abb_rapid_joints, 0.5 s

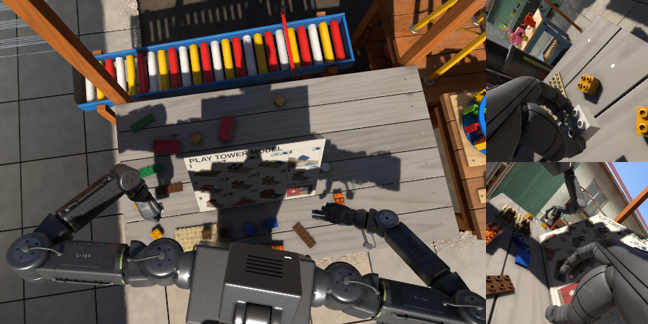R joints 67 100 -110 130 154 -43 -116, 248 -223 851, 4 49 -87, 7 87 49, 42, tips 13 12 104, 20 67 105, 5 67 105, -9 34 55, -18 33 50. L joints 68 101 -99 131 109 -81 -138, 198 336 831, 8 -19 -98, 92 39 0, 27, tips 13 -19 104, 20 -58 105, 5 -59 105, -8 -35 47, -18 -35 43. Torso joints 673. Base. Camera 205 50 1933, 17 1 -98, 13 -99 1
T_ROB_R: MoveAbsJ [67.0,100.2,-110.4,129.9,154.0,-42.6,-116.1], vmax, fine, tool0;
T_ROB_R: g_MoveTo 42.3;
T_ROB_R: Set_thumb [12.7,11.9,104.4];
T_ROB_R: Set_index [19.9,66.6,105.4];
T_ROB_R: Set_middle [5.2,66.9,104.8];
T_ROB_R: Set_ring [-8.5,33.7,55.4];
T_ROB_R: Set_little [-17.6,33.0,50.0];
T_ROB_L: MoveAbsJ [68.2,101.0,-98.8,131.2,109.0,-80.7,-138.2], vmax, fine, tool0;
T_ROB_L: g_MoveTo 26.6;
T_ROB_L: Set_thumb [13.4,-19.3,104.2];
T_ROB_L: Set_index [20.3,-58.2,105.1];
T_ROB_L: Set_middle [5.4,-58.6,104.7];
T_ROB_L: Set_ring [-8.2,-35.4,47.1];
T_ROB_L: Set_little [-18.4,-34.7,42.7];
Set_torso [673.4];
Set_base [0.0,0.0,0.0];

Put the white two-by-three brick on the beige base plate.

T_ROB_R: MoveAbsJ [67.1,100.1,-110.3,129.8,154.0,-42.6,-115.9], vmax, fine, tool0;
T_ROB_R: g_MoveTo 42.6;
T_ROB_R: Set_thumb [12.8,12.1,104.4];
T_ROB_R: Set_index [19.7,67.3,105.3];
T_ROB_R: Set_ring [-8.6,33.8,54.8];
T_ROB_R: Set_little [-17.4,33.0,50.1];
T_ROB_L: MoveAbsJ [68.2,100.8,-98.8,131.0,109.1,-80.7,-138.2], vmax, fine, tool0;
T_ROB_L: g_MoveTo 12.0;
T_ROB_L: Set_thumb [14.6,-37.1,99.4];
T_ROB_L: Set_index [19.0,-48.9,103.4];
T_ROB_L: Set_middle [5.1,-51.4,102.1];
T_ROB_L: Set_ring [-8.3,-34.6,47.7];
T_ROB_L: Set_little [-18.1,-34.7,42.7];
Set_base [-115.5,-4.3,-8.4];
